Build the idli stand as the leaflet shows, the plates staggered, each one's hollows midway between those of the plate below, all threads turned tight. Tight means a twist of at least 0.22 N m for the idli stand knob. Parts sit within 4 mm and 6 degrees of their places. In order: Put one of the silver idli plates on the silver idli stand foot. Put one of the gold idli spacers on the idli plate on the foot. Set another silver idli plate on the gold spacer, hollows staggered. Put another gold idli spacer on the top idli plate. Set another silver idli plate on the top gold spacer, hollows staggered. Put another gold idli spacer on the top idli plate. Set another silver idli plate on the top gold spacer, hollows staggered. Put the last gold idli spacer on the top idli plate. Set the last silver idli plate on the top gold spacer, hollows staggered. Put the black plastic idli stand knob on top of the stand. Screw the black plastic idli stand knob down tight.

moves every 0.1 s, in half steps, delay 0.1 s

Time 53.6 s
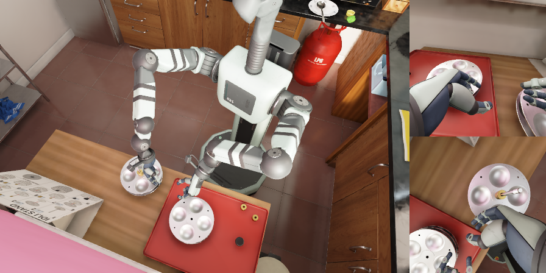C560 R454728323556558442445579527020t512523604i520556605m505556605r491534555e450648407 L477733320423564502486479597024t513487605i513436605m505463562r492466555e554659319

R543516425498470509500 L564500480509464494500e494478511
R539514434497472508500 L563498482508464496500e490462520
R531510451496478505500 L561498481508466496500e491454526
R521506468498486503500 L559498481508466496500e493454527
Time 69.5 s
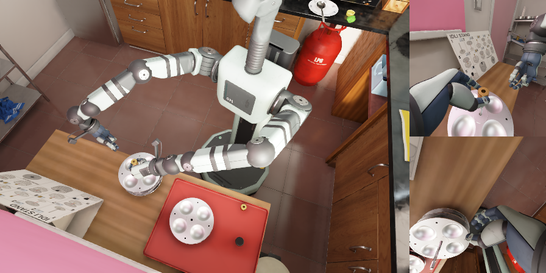C560 R404720362571547448478585547020t513523605i520556605m505556605r492533555e440661414 L432711341452564560578500563009t514476604i513446605m505462553r492464547e543657327

L501506498
L501506498
R504498501 L503506500
L503508500
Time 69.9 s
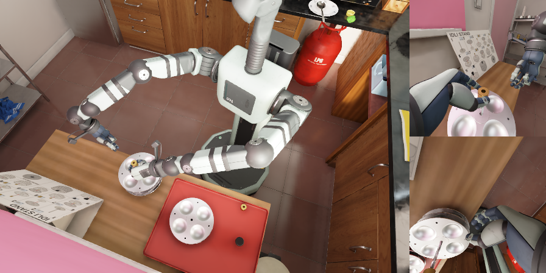C560 R404720362571547448478585547020t513523605i520556605m505556605r492533555e440661414 L431713340452564560578500563009t514476604i513446605m505462553r492464547e542658327

L503508502
L503508502
hold
L503500500
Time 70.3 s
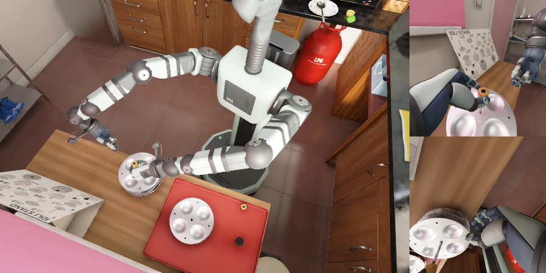C560 R404721362571547448478585547020t513523605i520556605m505556605r492533555e440662414 L431715340452564560578500563009t514476604i513446605m505462553r492464547e542660327

hold
hold
L504514501
L504532501
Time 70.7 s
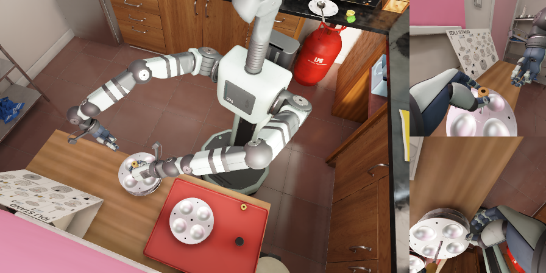C560 R404720362571547448478585547020t513523605i520556605m505556605r492533555e440662414 L431716340452564560578500563009t514476604i513446605m505462553r492464547e541660327

L503548500
L503554500
L503546500t500486496
L503530500t500489497i502511497
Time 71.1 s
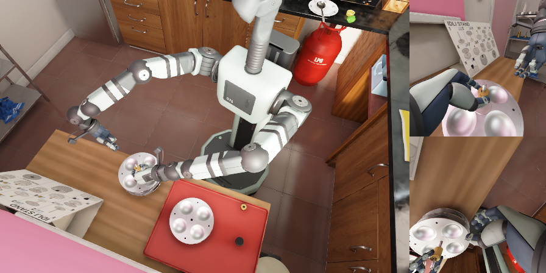C560 R404721362571547448478585547020t513523605i520556605m505556605r492533555e440662414 L431727340452564560578500563009t514476604i513446605m505462553r492464547e539667327

L504518501t500496499i500504499
L504514501t501500500i500499500
Lt501501500
L503500500i500499500
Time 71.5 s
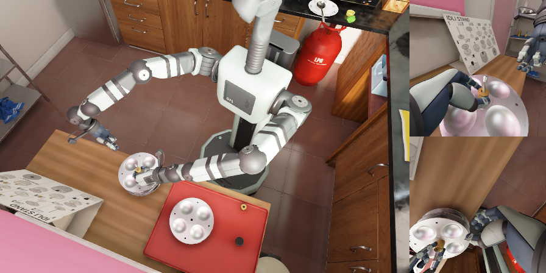C560 R404721362571547448478585547020t513523605i520556605m505556605r492533555e440662414 L431730340452564560578500563011t513477605i512445606m505462553r492464547e539669327

Lt500501500
L506496499t500503500i500497500
L515488486t500507500i500494500m500501502r500501502
R507498500 L530480473500498500500t499508500i500492500m500500505r500502505e524494481
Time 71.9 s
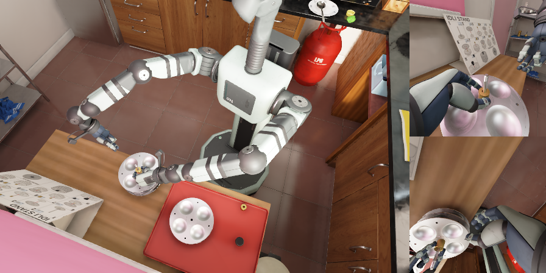C560 R404721362571547448478585547020t513523605i520556605m505556605r492533555e440662414 L432730340452564560578500563014t514479605i512443606m505462553r492464547e539669326

R525498496500502503500 L550482462502490497500m500500506r500502506
R550496490498506506500 L569490457505482496500t499503500m500500505r500501505
R575494486497508510500 L580498455506474495500m500500504r500500504
R595494483498508513500 L585506458508468493500m500501504r500500503
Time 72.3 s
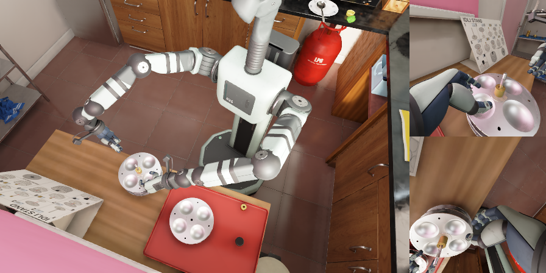C560 R413721359567549445476585547020t513523605i520556605m505556605r492533555e440653420 L445728329446564555569496572024t513486605i512436606m505463559r492466553e552664319

R607494479498510516500 L587510460509466492500
R612494476498510516500 L585512458509466492500
R613494474497510515500 L585512458509466492500
R612498473497512515500 L585512458507466490500
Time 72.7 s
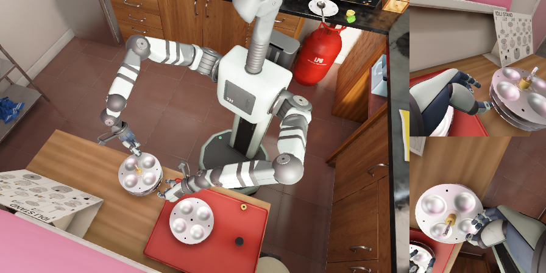C560 R436720354557555439470583548020t513523605i520556605m505556605r492533555e439646431 L463730319437564544548487587024t513487605i512435606m505464562r492466555e566660314

R610502469497512515500 L585510458507466490500e556494489
R607506462497512515500 L584510457509466492500
R602514453497512515500 L584512457509466492500
R595522446497512518500 L584512460509466492500
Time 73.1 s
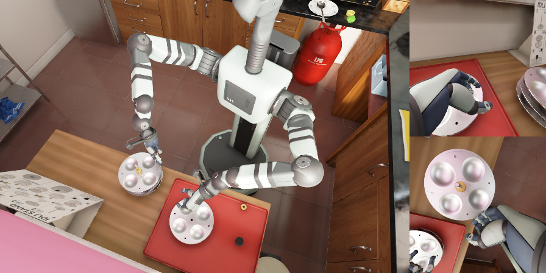C560 R458722344544560433465580549020t513523605i520556605m505556605r492533555e443644425 L481733309432566531523479595024t513487605i512435606m505464562r492466555e578658312

R583528437497514518500 L582510459508466493500
R574534430497514515500 L582510459508466493500
R563538427497512515500 L580510462507468490500
R549538430497510515500 L572510466507470490500
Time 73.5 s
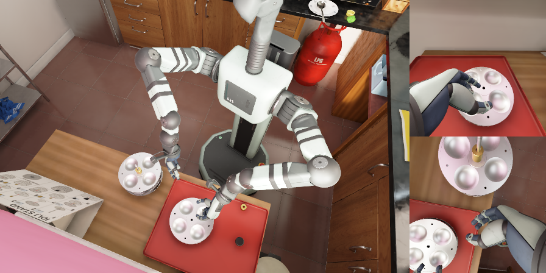C560 R473730329530563429460576551020t513523605i520556605m505556605r492533555e454646404 L498735299429569517497473596024t513487605i512435606m505464562r492466555e588656312

R533530445497508510500 L555508473505476494500
R519522464498506506500 L537504483504484495500
R507512483 L519500494
hold
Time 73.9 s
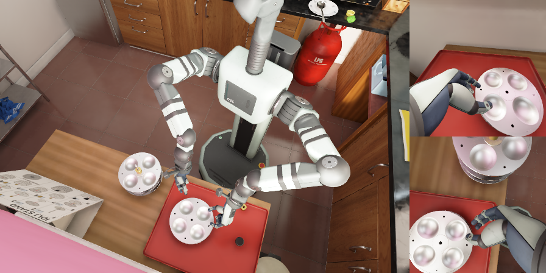C560 R478735319523564427458574552020t513523605i520556605m505556605r492533555e462649395 L507737294430571511484470594024t513487605i512435606m505464562r492466555e592656313

hold
hold
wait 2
R498498503 L498498503
R495498504 L495498504
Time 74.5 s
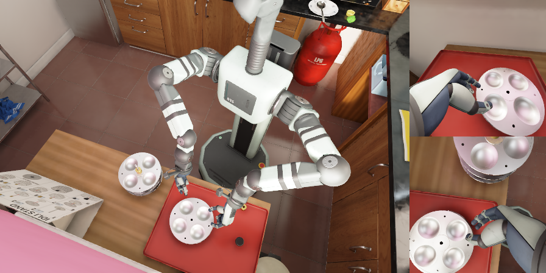C560 R478735319523564427458575552020t513523605i520556605m505556605r492533555e463650394 L507737294430571511484470594024t513487605i512435606m505464562r492466555e592655313

hold
hold
hold
L500514500
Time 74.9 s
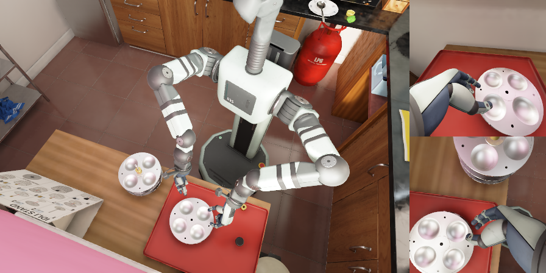C560 R477735319523564427458575552020t513523605i520556605m505556605r492533555e462650394 L507737294430571511484470594024t513487605i512435606m505464562r492466555e592655313

L498530496499498502500
L497532498
L498524499e493522492
L500516500e496518495
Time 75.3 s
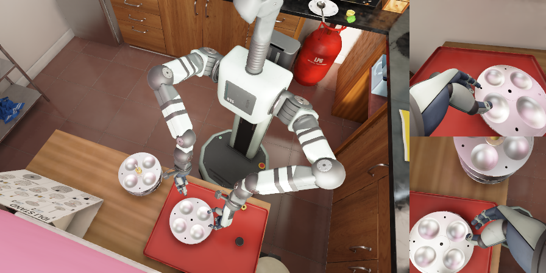C560 R477735319523564427458575552020t513523605i520556605m505556605r492533555e462650394 L506743294430570510484470594024t513487605i512435606m505464562r492466555e590658312

L500512503e495514496
R499498504 L499512504
L499512504
hold
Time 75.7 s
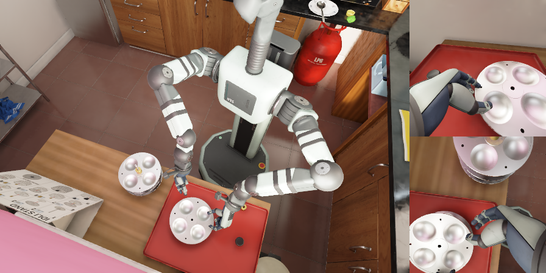C560 R477735319523564427458575552020t513523605i520556605m505556605r492533555e462650394 L506746293430570510483470594024t513487605i513436605m505464562r492466555e589662311

Li500499500
hold
hold
R494508491497496500500
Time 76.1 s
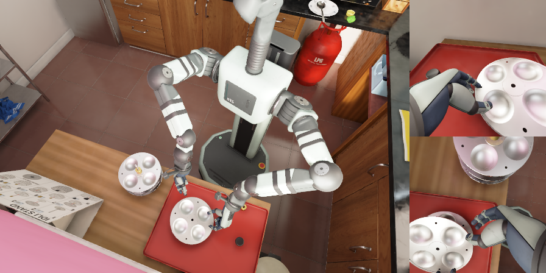C560 R477735319523564427458575552020t513523605i520556605m505556605r492533555e462650394 L506746293430570510483470594024t513487605i513436605m505464562r492466555e589662311

R490518480496490499500 L499500502
R493520480496492499500
R500516483497496500500
R506514485
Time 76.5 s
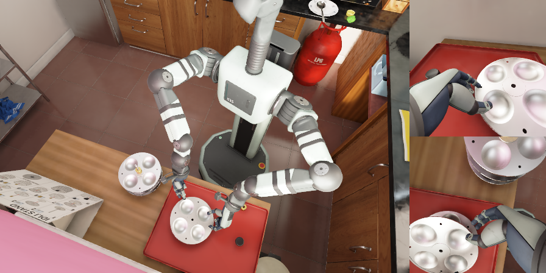C560 R476739315527562426455576548020t513523605i520556605m505556605r492533555e463654392 L506746293430570510483470594024t513487605i513436605m505464562r492466555e589662311

R505512486t500502500i500499500m500498500
R505512486t500506500i500495500m500495500 Li499498500
R506510489m500495500
R504506495t500505500i500495500m500495500
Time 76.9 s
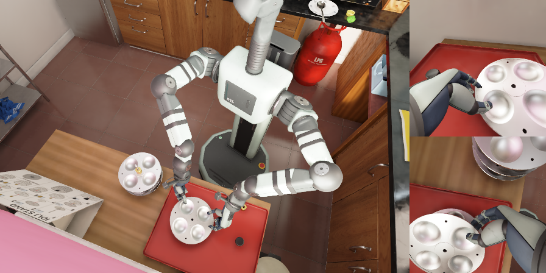C560 R477742311527562426455576548014t513526605i520553605m505553605r492533555e464656390 L506746293430570510483470594024t513487605i513435605m505464562r492466555e589662311

Rt500505500i500495500m500495500
Rt500505500i500495500m500495500
Rt500505500i500495500m500495500
Rt500500499i500494500m500495500
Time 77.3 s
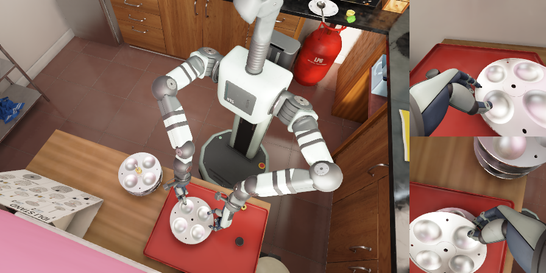C560 R478742311527562426455576547002t513532605i520547606m505546605r492533555e465657389 L506746293430570510483470594024t513487605i512435605m505464562r492466555e589662311

Rt500502499i500497500m500499500
Rt501514495i499495498m500495497r500500499
Rt503527488i497491495m499491494r500500497
Rt505532483i497487493m499487492
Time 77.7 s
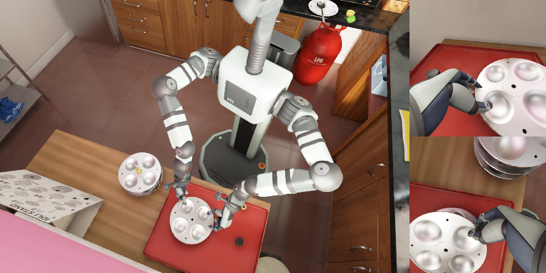C560 R478742311527562426455576547000t512534604i520544605m505544605r492534554e465657389 L506746293430570510483470594024t513487605i512435605m505464562r492466555e589662311

hold
Rt505530483m499486491r500500498
Rm500487492r500500498 Li500499500
Rr500500498 L502498504
L512484501
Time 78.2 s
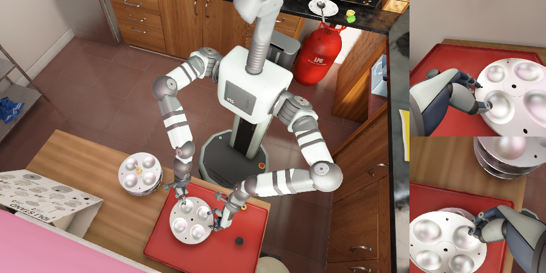C560 R478742311527562427455576548000t514534604i523542604m505543604r492534551e465657389 L506746293430570510483470594024t513487605i513435605m505464562r492466555e589662311

R500498503498500499500r500500498 L525468496
R499494504498500493500 L542454494499504502500
R498492506496500485500 L552450496498512503500
R498492509492502477500i494489494m499485491r500501498 L548466503496522505500i500501500
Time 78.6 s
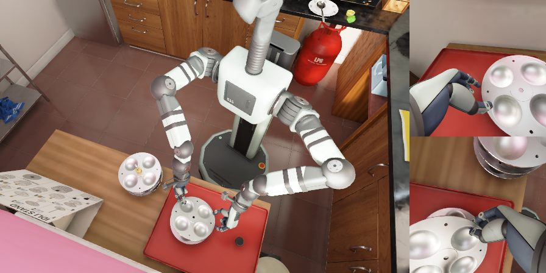C560 R477741311530560426459579547000t512536604i523541604m505544605r492534549e462657391 L515738292429570512487471595025t513487605i513435605m505464562r492466555e603659314

R494488511491504471500 L538488508494530505500
R481478519491506471500 L533500509492532507500
R467468528492508477500 L530502510491532508500
R449456542495514486500t506529484i502485493m499487492r500501499 L532504511491534508500
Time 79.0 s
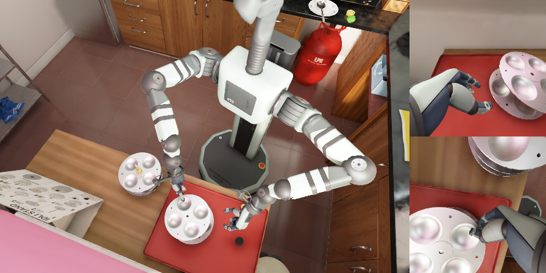C560 R475738314537550422476587543000t512535604i514545605m504543604r492534548e454659397 L522737293430568523507475596024t513487605i513435605m505464562r492466555e617664317

R438446551498518496500 L533502509491534508500
R432444555498518499500t502529484m499489493 L533500509491534508500
R431446553500518500500e466478567 L533502509491534508500
R428446554500518500500 L533502509493532510500
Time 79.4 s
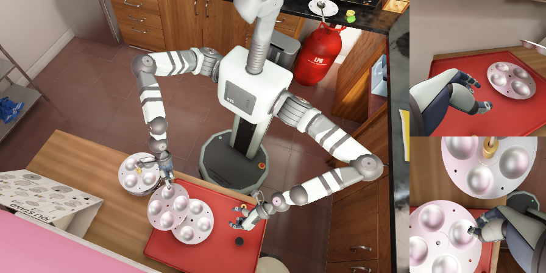C560 R460726326527547416486588545000t516535604i518545605m506541604r492535547e443652415 L530738295434565538536483592024t513487605i513435605m505464562r492466555e632674324

R431446553500518500500t499529484m498490494r500501500 L533502509494532508500
R439450549500516500500 L533502509492534507500
R446456542500514500500 L533502509492534507500
R459468532500512500500 L533504509492532507500
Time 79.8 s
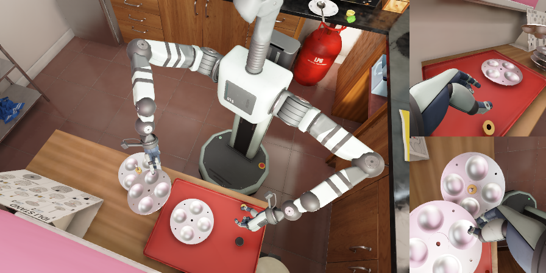C560 R446715336516547413491588546000t516535604i518545605m506542604r492536547e439647428 L538738297441564550558490581024t513487605i513435605m505464562r492466555e637679328

R473480520500508500500 L530502510492532507500
R487488511t498529484 L530502510492532507500
L528502509492528507500
L522500507495522506500
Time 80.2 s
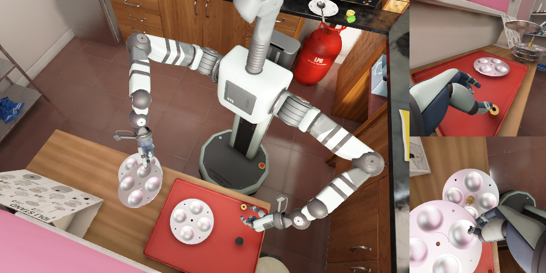C560 R442712339513547413493588547000t516535604i518545605m506542604r492536547e439646431 L544739299451564559575498566024t513487605i513435605m505464562r492466555e637680329

L515498506498516503500
hold
Rt497529484
L500498503
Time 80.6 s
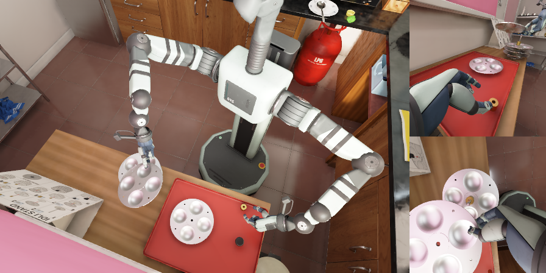C560 R442712339513547413493588547000t516535604i518545605m506542604r492536547e439646431 L546740299454564561580500560024t513487605i513435605m505464562r492466555e637679328

hold
hold
R499484502499500502500
R499470502499498504500t496529484i498485493
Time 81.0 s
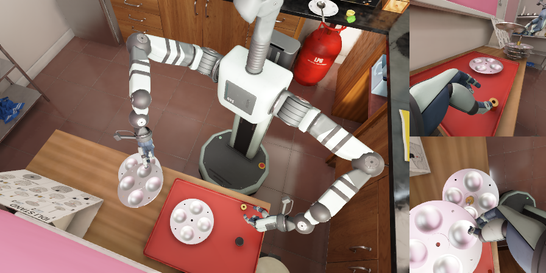C560 R442711339513547413493588547000t515535604i518545605m506542604r492536547e439646431 L546740299454564561580500560024t513487605i513435605m505464562r492466555e637679328

R499476502502492511500
R497494500505484516500
R496506499505480521500
R494510498506480522500t496529483i499484492
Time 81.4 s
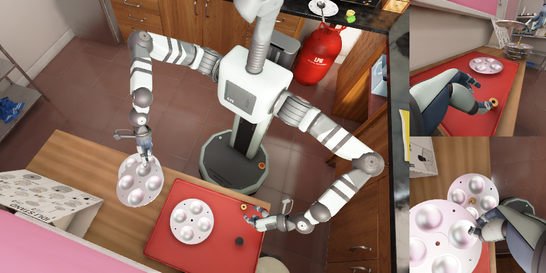C560 R442709338516552416478585548000t515535604i517545605m506542604r492536547e442642429 L546740299454564561580500560024t513487605i513435605m505464562r492466555e637679328

R496510499506480522500
R497508500505482521500
R499506502504486515500t496529484i498487494
R499504502503492510500
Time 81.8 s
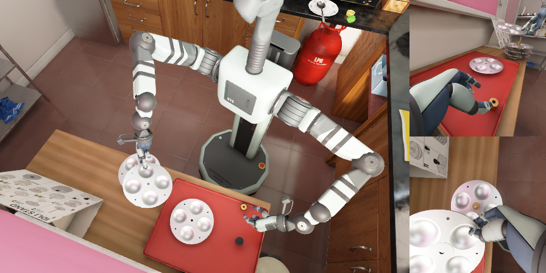C560 R441712338519558421460578548000t511535604i520542604m506545605r492536547e445640425 L546740299454564561580500560024t513487605i513435605m505464562r492466555e637679328

R499502502501496506500t499528484i497492496m497485491
Rt503528485i497499500m497483490
Rt507526486i499503501m497481488
Rt510523489i498494497m496479488
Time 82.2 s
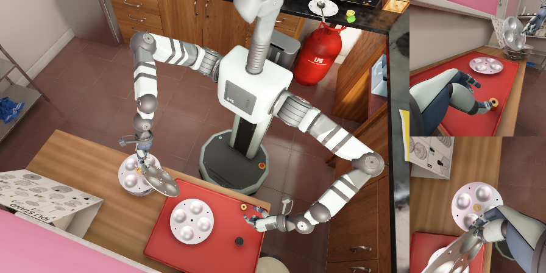C560 R441712338519559422457577548000t501541601i519538603m506548606r492536547e445640424 L546740299454564561580500560024t513487605i513435605m505464562r492466555e637679328

Rt514520491i498492496m497478487
hold
R499496502t516522489m497477485
R498482503t518523488i500498499
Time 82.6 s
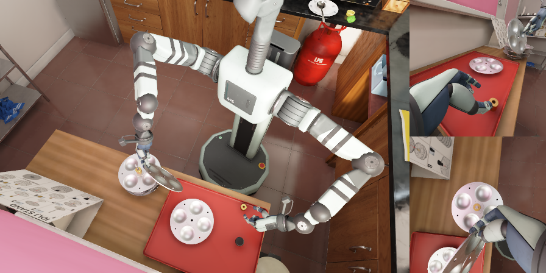C560 R441712338519559422457577548000t499540601i516533600m506546606r492536547e445640424 L546740299454564561580500560024t513487605i513435605m505464562r492466555e637679328

R499468504500500497500t520524488
R501470506497500490500
R502480507493502482500t522524487
R502492507491504476500
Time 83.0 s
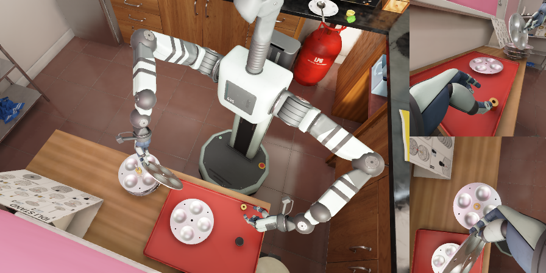C560 R441706338523556420463581546000t500540601i516533600m506546606r492536547e445639428 L546740299454564561580500560024t513487605i513435605m505464562r492466555e637679328

R501504508490504470500t523525487m497477484
R503508510487504468500t524525486
R506510509487504468500
R506510509488502466500t526525486m497476483
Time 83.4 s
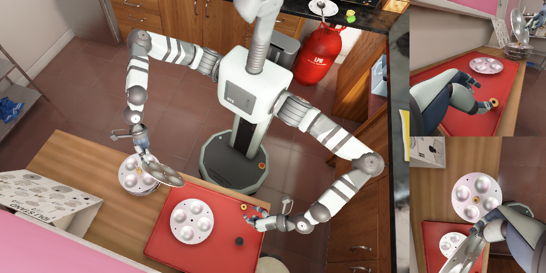C560 R443708339531543415484590539000t500540601i516533600m506546606r492536547e439646435 L546740299454564561580500560024t513487605i513435605m505464562r492466555e637679328

R504508508488502466500
R504510508488504466500
R506510509488504466500t526526485i501499499m497477484
R506510509487504468500
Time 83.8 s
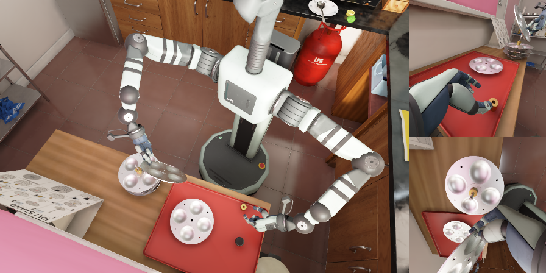C560 R444710340538526411508595531000t501540601i516533600m506546606r492536547e433655441 L546740299454564561580500560024t513487605i513435605m505464562r492466555e637679328

R506508509487504468500i500497499m497478485
R506508509488502466500i498494496
R506510509488502466500i497491495m497477484
R507510508487504468500
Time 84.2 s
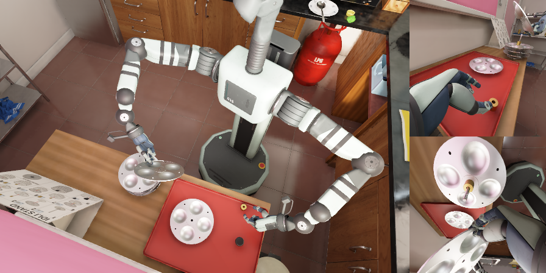C560 R445712341540507409532592521000t504539602i518535601m506548607r492536547e430665447 L546739299454564561580500560024t513487605i513435605m505464562r492466555e637679328

R507510508487504468500
R506508509488504469500m497475483
R506508509490504470500
R505506506492502477500
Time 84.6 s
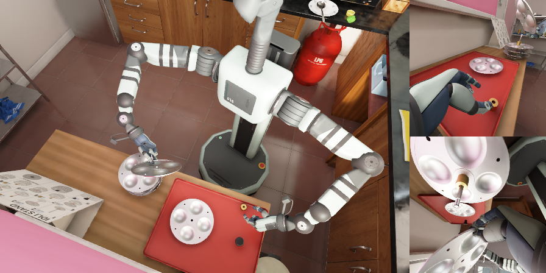C560 R446713342536490407553584512000t504539602i518535602m506547607r492536547e429674451 L546739299454564561580500560024t513487605i513435605m505464562r492466555e637679328

R504504505493500485500
R502500504496500492500
hold
hold
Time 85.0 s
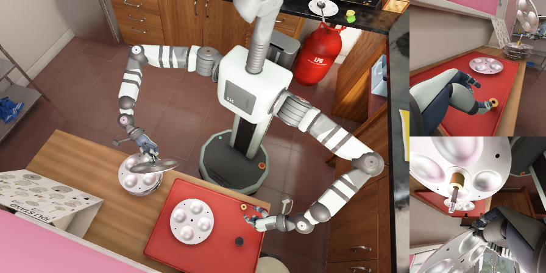C560 R447714343535485408559580510000t504538602i518535602m506547607r492536547e429677452 L546740299454564561580500560024t513487605i513435605m505464562r492466555e637679328

hold
hold
R502500501
R503500500
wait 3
R502498507506496499500
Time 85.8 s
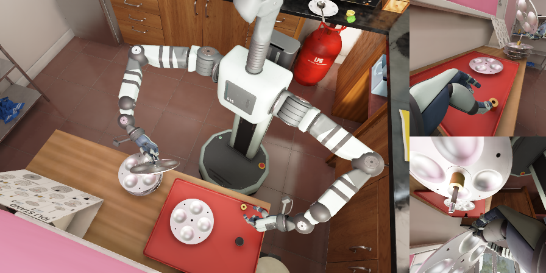C560 R447714342535485408559580510000t504538602i518535602m506547607r492536547e429677452 L546740299454564561580500560024t513487605i513435605m505464562r492466555e637679328

R504498508512492497500t523528483i498490494
R504498508519488494500
R503498510523486492500
R503496510520490493500
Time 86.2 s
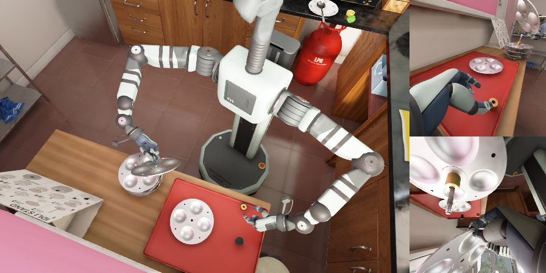C560 R448714344541494409560577522000t504538602i517535602m506547607r492536547e429673448 L546739299454564561580500560024t513487605i513435605m505464562r492466555e637679328

R502496507514492495500
hold
R500498503503498500500
hold
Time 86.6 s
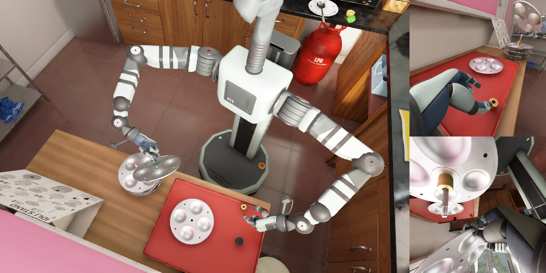C560 R448714345546501411561572532000t504538602i517535602m506547607r492536547e429672446 L546740299454564561580500560024t513487605i513435605m505464562r492466555e637679328

hold
hold
R502498504502496501500
R504498508504488501500
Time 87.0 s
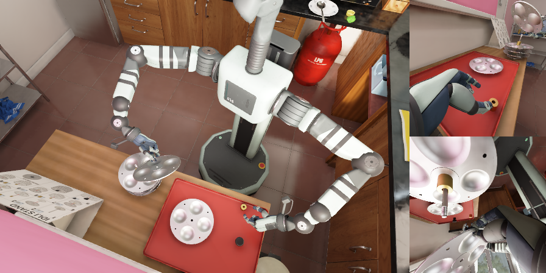C560 R448714345547502412561572534000t504538602i517535602m506547607r492536547e429671445 L546739299454564561580500560024t513487605i513435605m505464562r492466555e637679328

R506498512507482498500
R507498515510478497500
R507498515511474498500
R507498515512474497500
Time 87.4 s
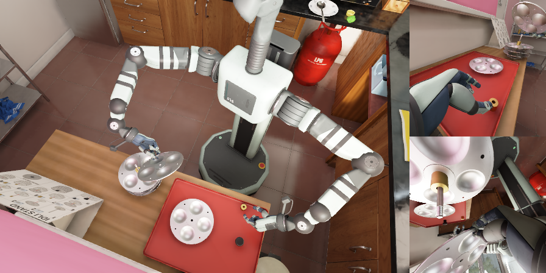C560 R450714348560507420555568548000t504538602i517535602m506547607r492536547e430668438 L546739299454564561580500560024t513487605i513435605m505464562r492466555e637679328

R507496515511476498500
R505498514511478498500
R504496511507482498500
R504498508504488498500
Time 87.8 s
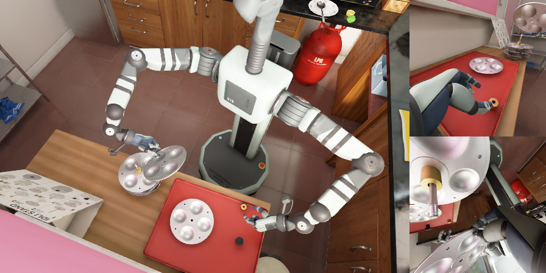C560 R451714350572512432548563562000t504538602i517535602m506547607r492536547e433663430 L546740299454564561580500560024t513487605i513435605m505464562r492466555e637679328

hold
hold
hold
hold
R494496505503504502500
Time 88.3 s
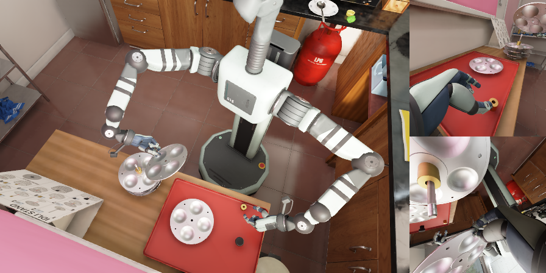C560 R451714351574512434546562563000t504538602i517535602m506547607r492536547e433663429 L546739299454564561580500560024t513487605i513435605m505464562r492466555e637679328

R486494509508510506500
R479492515513516509500
R473490517516520512500
R469488519518522513500
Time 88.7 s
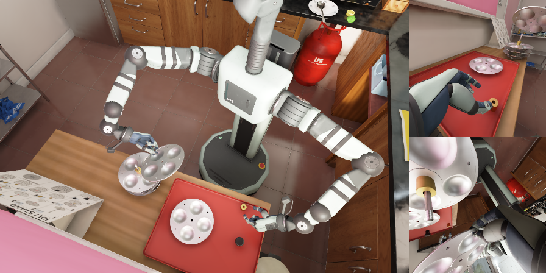C560 R447713353565523428549559563000t504538602i517535602m506547607r492536547e434659432 L546740299454564561580500560024t513487605i513435605m505464562r492466555e637679328

R468488516518522513500
R468488516518522513500
R468488516521524513500
R468488516521524513500
